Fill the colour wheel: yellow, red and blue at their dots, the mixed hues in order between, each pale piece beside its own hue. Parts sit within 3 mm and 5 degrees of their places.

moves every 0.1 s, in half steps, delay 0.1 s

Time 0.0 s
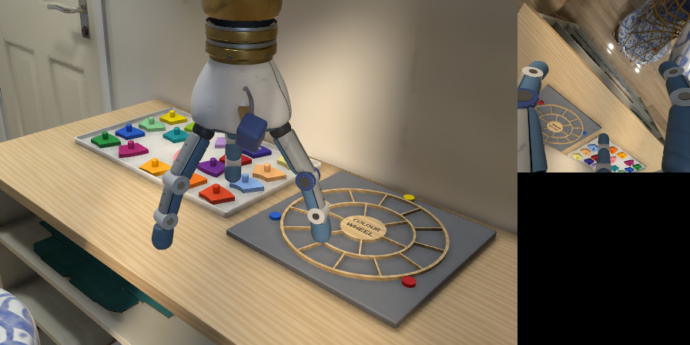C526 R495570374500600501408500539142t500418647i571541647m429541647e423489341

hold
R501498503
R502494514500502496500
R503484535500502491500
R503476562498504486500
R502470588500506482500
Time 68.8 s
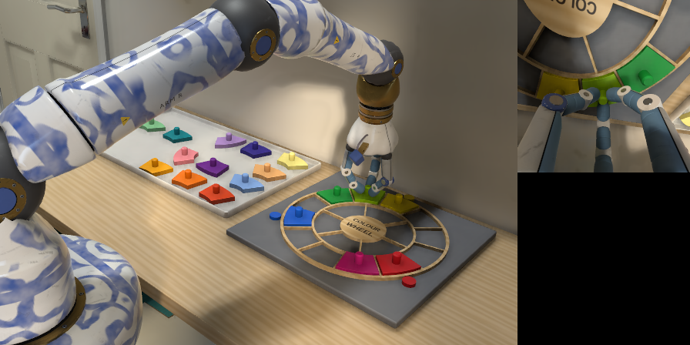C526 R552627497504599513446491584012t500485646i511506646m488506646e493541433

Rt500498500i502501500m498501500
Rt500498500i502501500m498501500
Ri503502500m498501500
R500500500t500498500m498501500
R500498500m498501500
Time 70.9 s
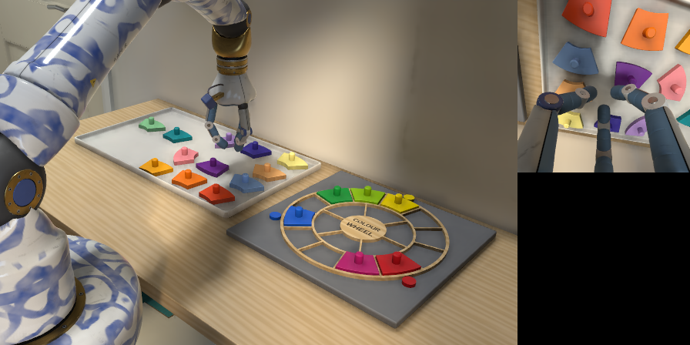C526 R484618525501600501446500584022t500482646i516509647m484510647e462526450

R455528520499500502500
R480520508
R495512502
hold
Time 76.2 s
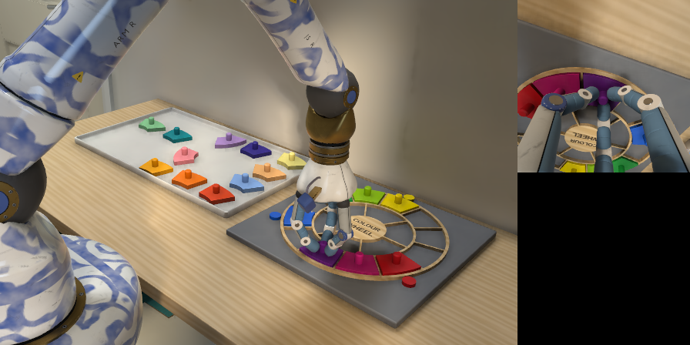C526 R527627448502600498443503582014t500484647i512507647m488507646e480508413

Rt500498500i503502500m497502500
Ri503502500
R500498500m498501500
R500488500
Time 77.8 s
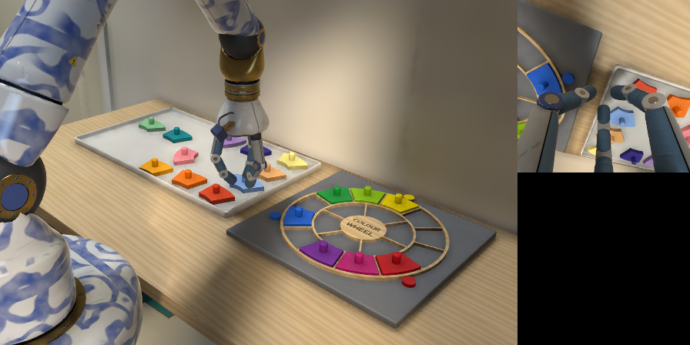C526 R490617487501600499440501580022t500481647i516509647m484509646e462504427

R442526563502498501500
R465528539
R485522517
R498512504
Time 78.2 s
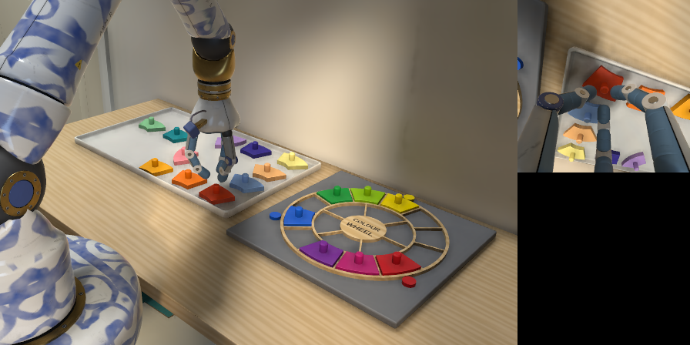C526 R479622499501600499439501579022t500481647i516509647m484509646e459510437

R501504498502500501500
hold
R500498500
R500500500
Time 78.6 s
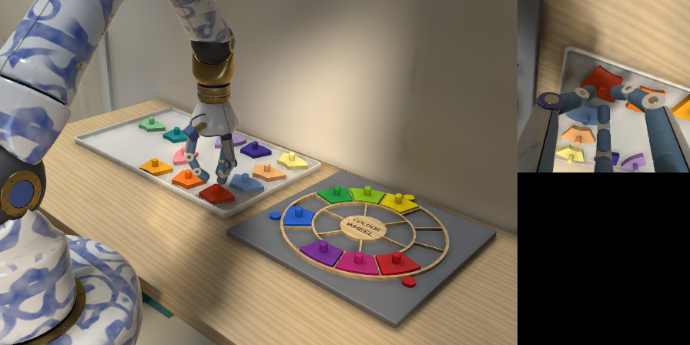C526 R479623499500600500439500579022t500481647i516509647m484509646e460510437

R500506500
R500514500
R500522500
R500524500
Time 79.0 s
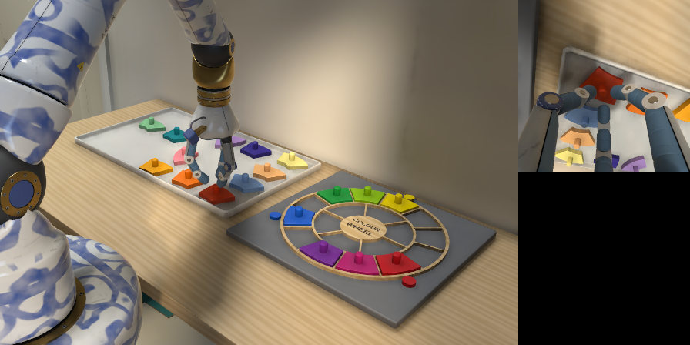C526 R479625499500600500439500579022t500481647i516509647m484509646e460511438

R501520498
R500512500t500503500i498499500m502499500
R500506500t500506500i496498500m504498500
Ri496498500
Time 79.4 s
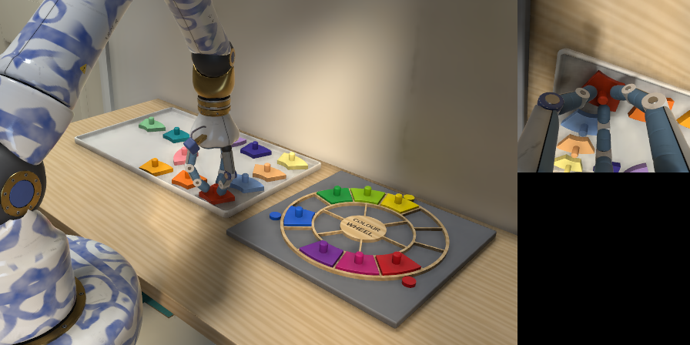C526 R479629499500600500439500579020t500482647i516509647m484509646e461513440

Rt500504500i496498500m504498500
Rt500506498i493496497m507496497
Rt500510495i487493493m513492493
R500496500t500508496i491495495m510494495
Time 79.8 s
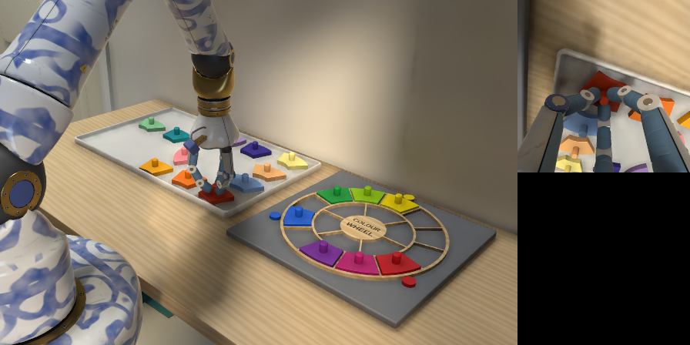C526 R479629499500600500439500579010t500487647i511506646m488507646e461513440

R500488500t500506497i493496496m507495496
R503476499t500505498i494497497m506496497
R510454494500504500500t500504498i495497497
R522438486500512500500m505496497
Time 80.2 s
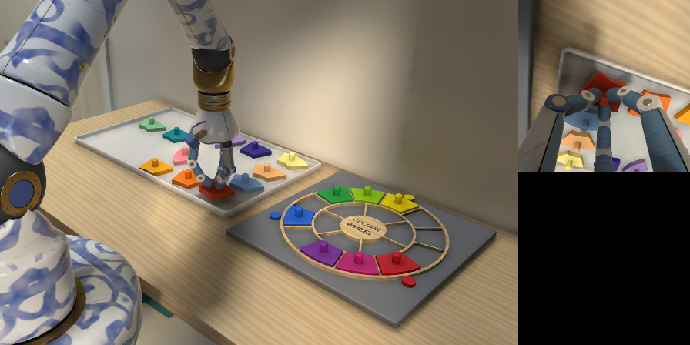C526 R480625499500600500439500579009t500488646i511506646m489507646e460512439

R553448470501524498500i496498498
R581470453501536498500t500504498m505497497
R600488442501546498500
R609496437502552496500
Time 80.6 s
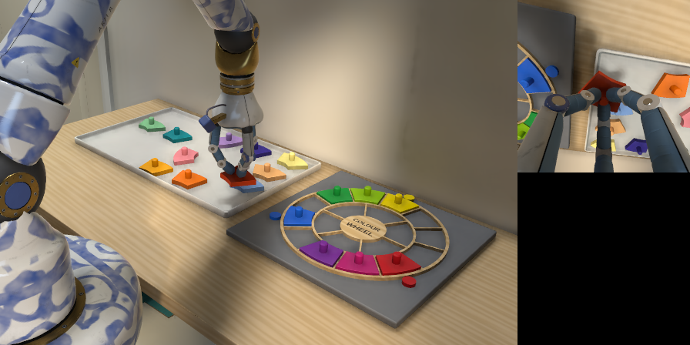C526 R493616491501600501457500590010t500487646i511506646m488507646e461507432

R612498435502554496500
R614500436500554496500t500505498i495497498m506496497
R614500436500554496500
R614500436500552496500i494497497
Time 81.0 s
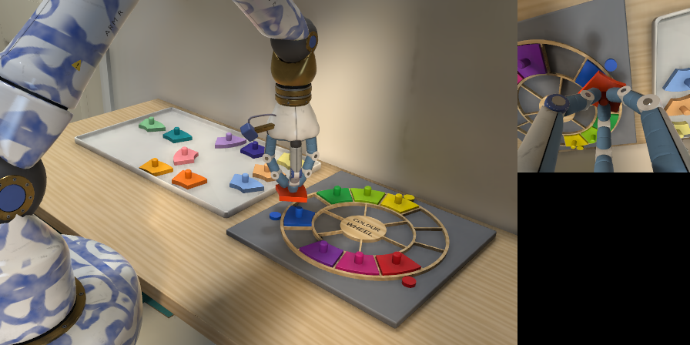C526 R518616477504600500497500600010t500488646i511506646m489507646e469508427

R615500434498552495500
R615500434498554495500
R614500436498554495500i495498497
R611498437498552495500t500504498m505496497
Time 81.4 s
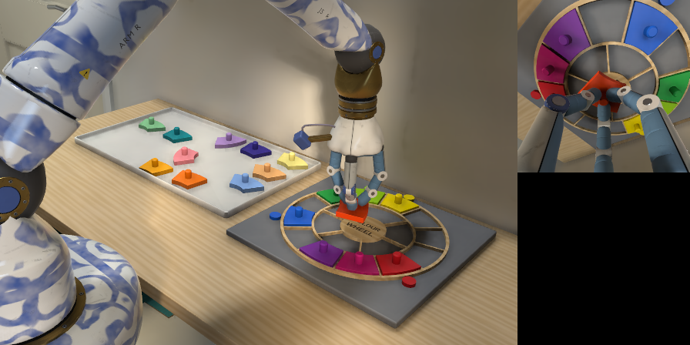C526 R543616463506600497536500593010t500488646i511506646m488507646e478513425

R605500440498550495500t500505497i495497497m506496496
R591506447498542495500t500506497i493496497m507495496
R562520464499530497500t500507496i492495496m509494495
R537534480499516497500t500509496i489494494m511493494
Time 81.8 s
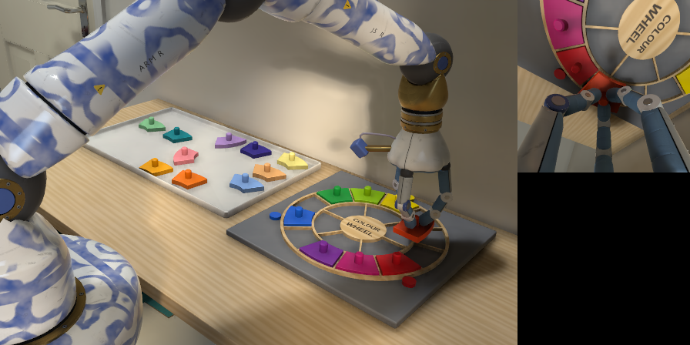C526 R565617450507600494566500575009t500488646i511506646m489507646e489524424

R514532494499506497500t500508496i491495495m509494495
R504524497t500506497i493496496m507495496
hold
R500504500
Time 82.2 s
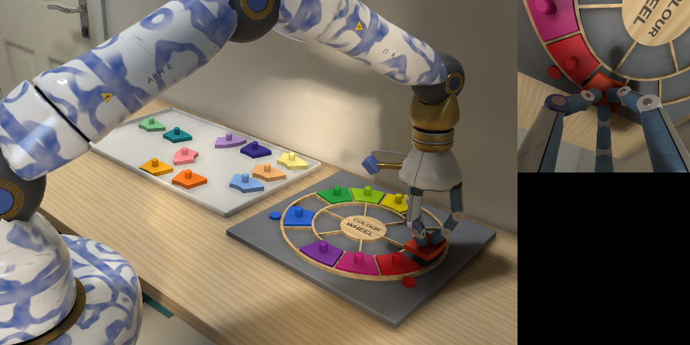C526 R567623449507599493569500572009t500488646i511506646m489507646e493530424

hold
hold
R500504500502504501500
R501510503501506503500
R498512504501504503500
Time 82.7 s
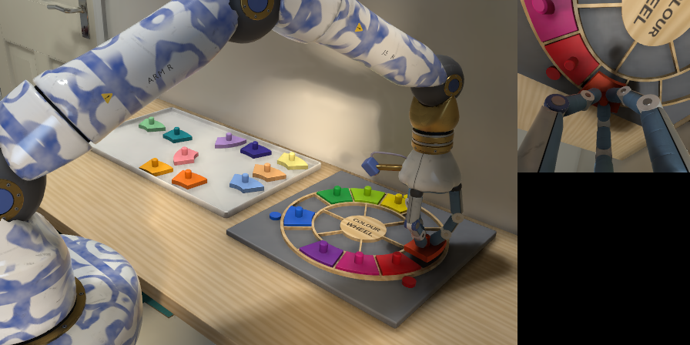C526 R567624449507600493570500571009t500488646i511506646m489507646e494530424

R496512505503502504500t500505498i495497497m506496497
R497510501507500508500t500502499i498499499m502499499
R504508497510500512500t500499500i501500500m499500500
R504506497509500509500t500499500i501501500m499501500
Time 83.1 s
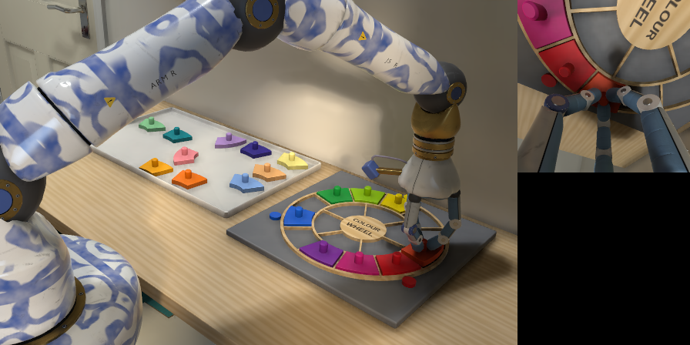C526 R567626449503600496571501570010t500488646i511506646m488507646e496533423

R501504498t500498500i502501500m499501500
Rt500498500i502501500m498501500
Rt500497500i502501500m497501500
Ri502501500
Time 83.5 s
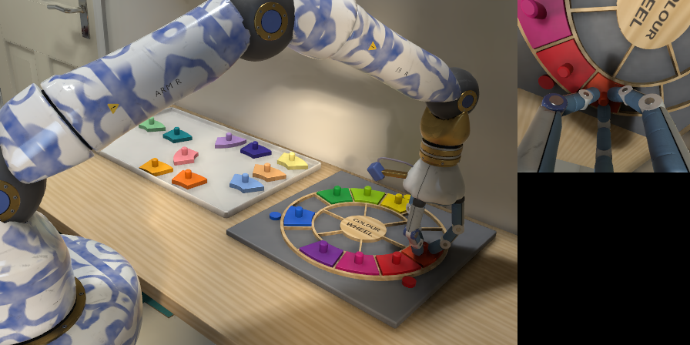C526 R567627449499600500571501570014t500485646i513507646m486508646e498534421

R500500500t500497500i502501500m499501500
R500498500i502501500m499501500
R500488500
R499476502
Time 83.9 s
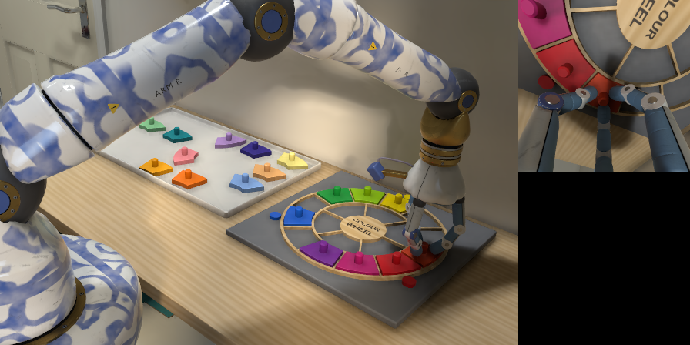C526 R567627449499600500571501570020t500482646i515508646m484509646e498534421

R491458505502496501500
R479446512502492501500i501501500
R452460530500486500500
R425480548500478500500
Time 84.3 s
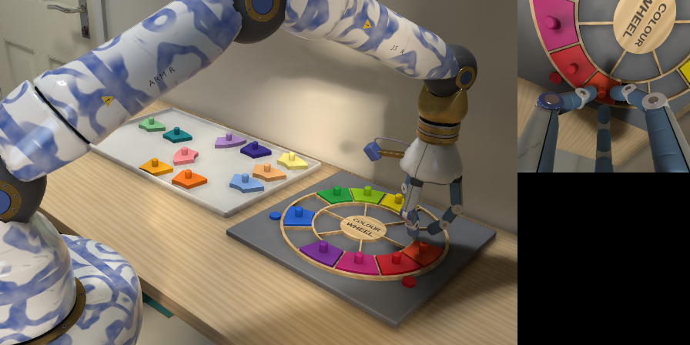C526 R564618451499600501569500573021t500481646i516509646m484509646e495529420

R404492560500470500500
R394498566501466498500e438450526
R390500569501466498500e438458526
R389500568502466501500e443464521
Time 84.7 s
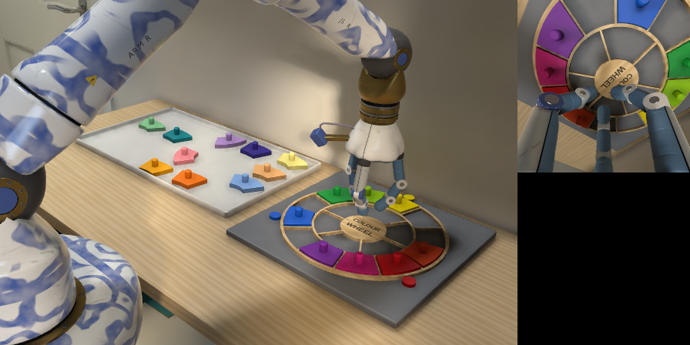C526 R543617465501600501550499586022t500481646i516510646m484509646e483518425

R389498568502466501500e449470517
R390498569502466501500
R390500571502466501500
R390500571502466501500
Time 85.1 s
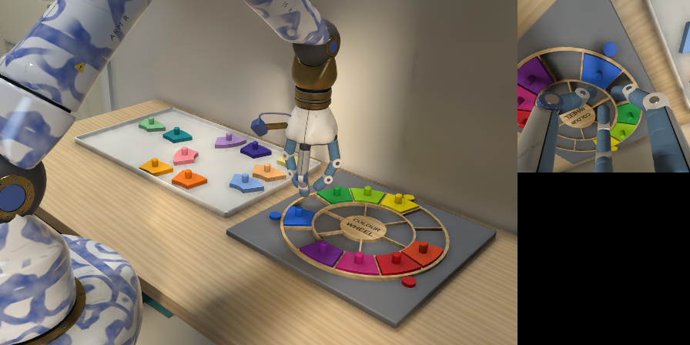C526 R519617480501600502526498596022t500481646i517510646m484509646e471511429

R390500569502468501500
R390500569502466501500
R390500569502466501500
R390500569502466501500
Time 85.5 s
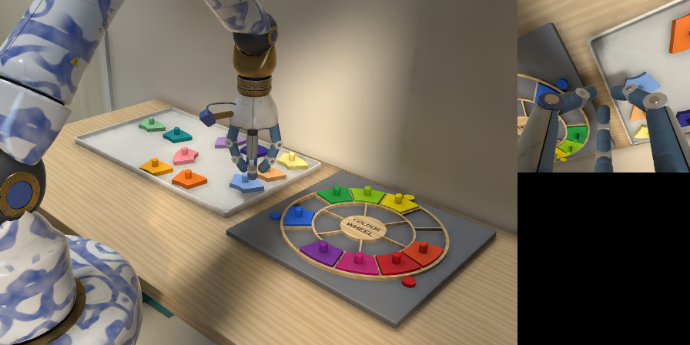C526 R494617495500600503501497600022t500481646i517510646m484509646e462508433

R391500567502466501500
R397504565502468501500
R413514555502474501500
R432526543502480501500
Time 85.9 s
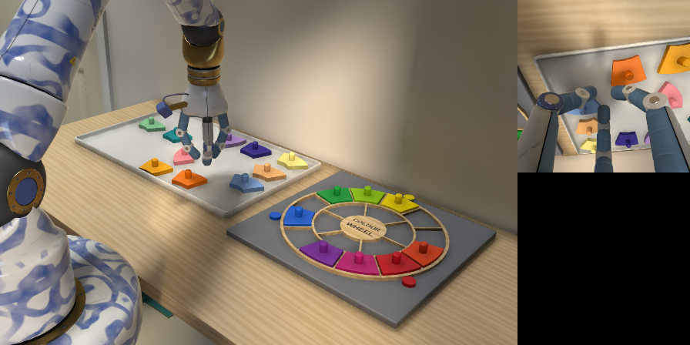C526 R471618509499600504477496597022t500481646i517510646m484509646e454510440

R461528525502488501500
R483522512502494501500
R496510503
hold
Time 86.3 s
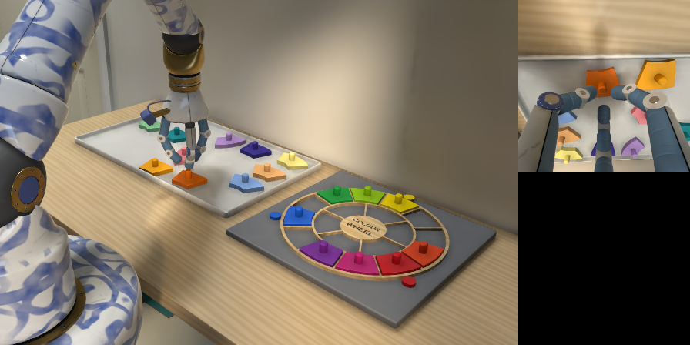C526 R464623514499600505469495595022t500481646i517510646m484509646e452514445

hold
R501506498
R501514498
R500522500
R500526500
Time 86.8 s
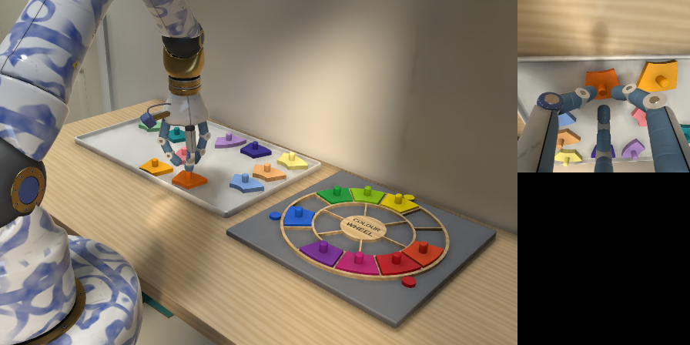C526 R464624514499600505469495595022t500481646i517510646m484509646e452515445

R500520500
R500512500t500502500i499499500m501499500
R500506500t500505500i497498500m503498500
hold
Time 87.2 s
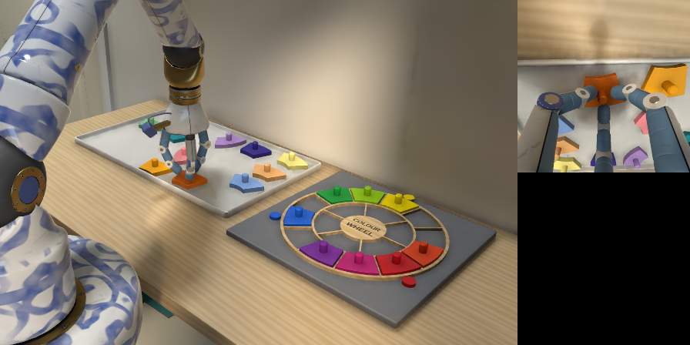C526 R464629514498600505469495595021t500482646i516509646m484509646e452517447

Rt500504500i497498500m504498500
Ri497498500m503498500
Rt500503499i497498499m503498499
Rt500509496i490494495m510494494
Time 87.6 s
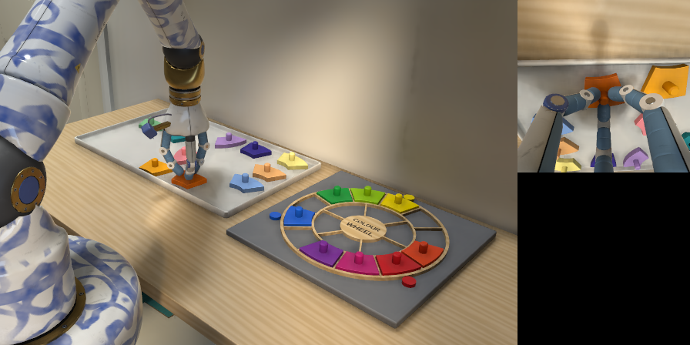C526 R464629514499600505469495595013t500487647i513507646m487507646e452517447

Rt500510495i488494493m512493493
R501498498t500511495i488493493m513492493
R501490498t500509496i489494494m511493494
R503478499t500508496i490495495m511494494
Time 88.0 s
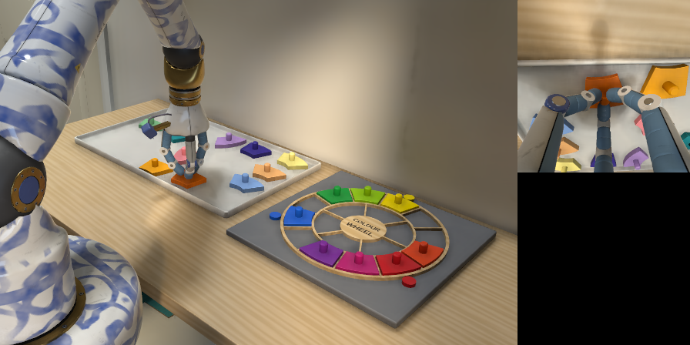C526 R464629514499600505469495595009t500489646i511506645m489507646e452517447

R508456497500502500500i491495495m510494494
R520440490500506500500t500507497i492495496m509495495
R547448476500516500500t500506497i492496496
R573466465501524498500m508495496
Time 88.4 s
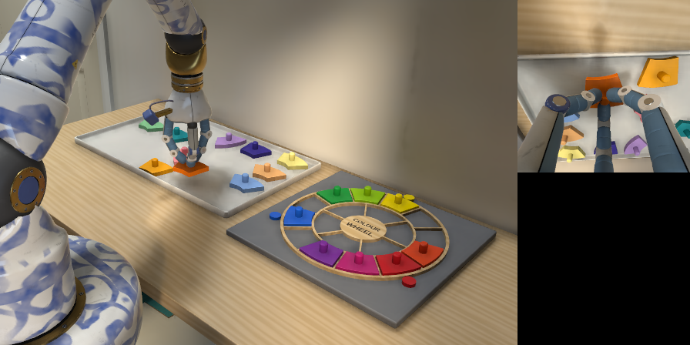C526 R466620513499600505471495596009t500489646i511506645m489507646e452513443

R595484455501530498500i492496496
R608496448501532498500
R613500446501534498500
R614500445502536496500
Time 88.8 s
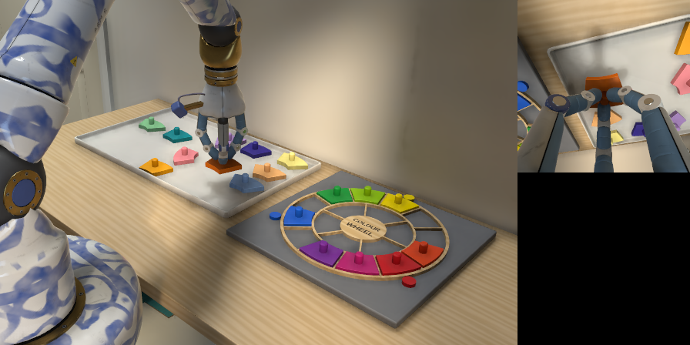C526 R485616504501600506492494599009t500489646i511506645m489507646e458509437

R613500446502536496500i493496496
R613498446502534496500
R616498445499534497500
R613500446499534497500m507495496
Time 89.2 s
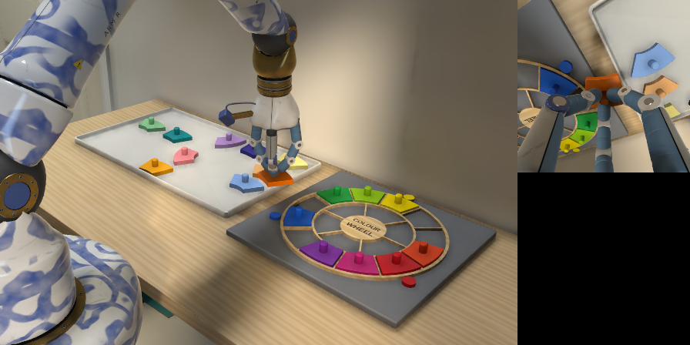C526 R511616492504600507518493598009t500489646i511506645m489507646e466510433

R613500446500536496500
R613500446500536496500
R613500446500534496500m508495495
R613500446500536496500t500507497i492496496m509495495
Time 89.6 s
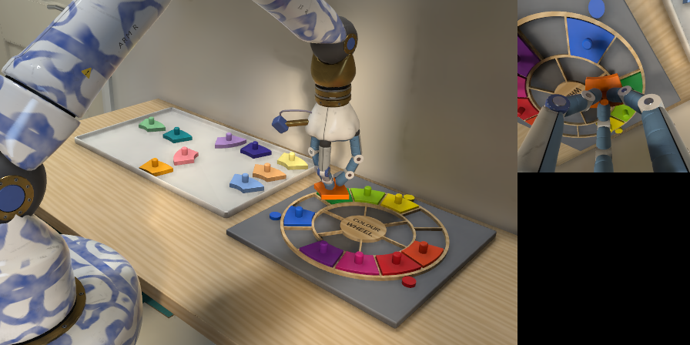C526 R536616480508600505543493590009t500489646i511506645m489507646e476516430

R613498446500536496500t500507496i491495495
R611500445500534496500t500508496i490495495m510494495
R602502452500530496500
R586506460500526496500m511493494
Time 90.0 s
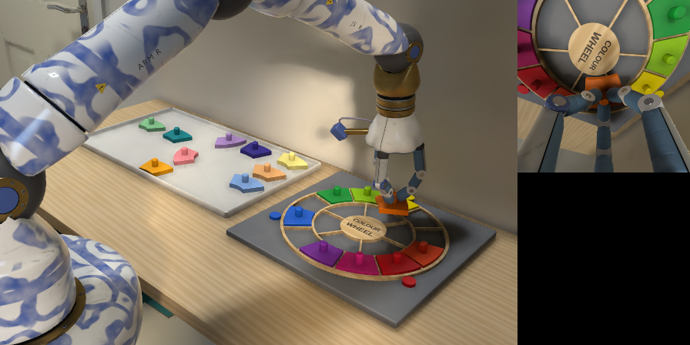C526 R561616469510599502565492575009t500489646i511506645m489507646e488526428

R557522475499518497500t500508496
R531536486501510498500
R513532495
R503520499
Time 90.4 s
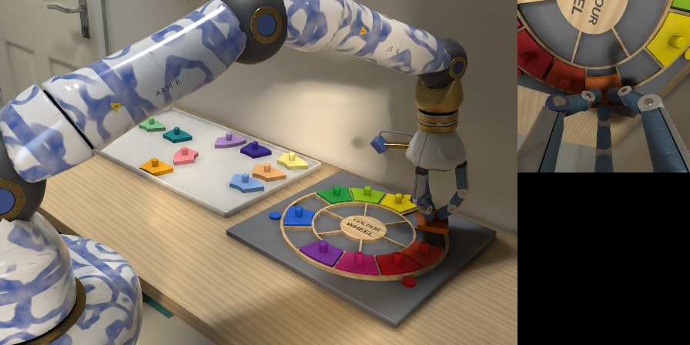C526 R574621462512599500575491565009t500489646i511507645m489507646e496538427

R500510500
hold
hold
hold
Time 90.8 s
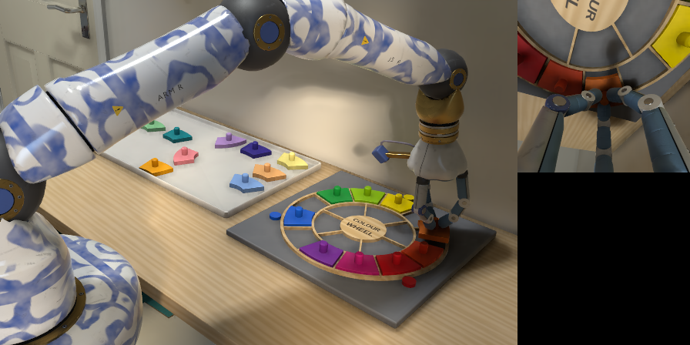C526 R575623462512599501575490565009t500489646i511507645m489507646e497539427

R500504500497502501500
R498510499497504501500m510494494
R496512500497504501500
R493510501500502504500t500506497i493496496m508495496
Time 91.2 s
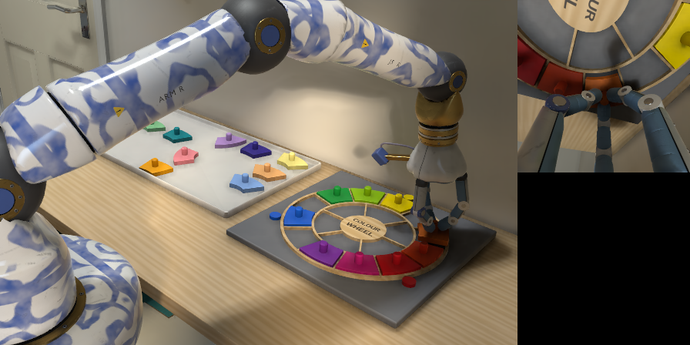C526 R574625462512599499576492564009t500489646i511507645m489507646e497540427

R499508502502500510500t500502499i498499499m503498499
R504508500504500515500t500499500i501500500m499500500
R504508497503500513500t500499500i501501500m499501500
Rt500498500i501501500m498501500
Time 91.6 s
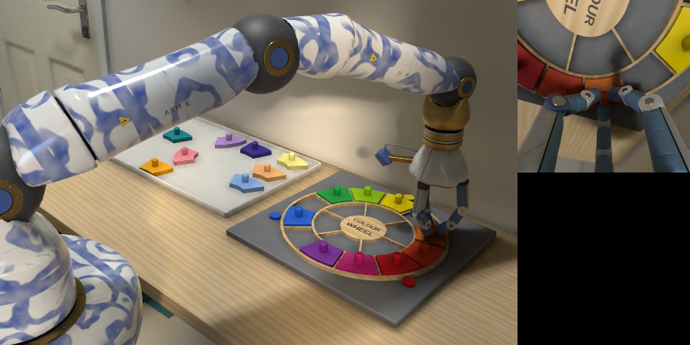C526 R574627462504600500577497563012t500487646i513507646m488507646e500546427

R500500500t500498500i502501500
Rt500497500i503502500m497501500
Rt500496500i502501500m498501500
hold
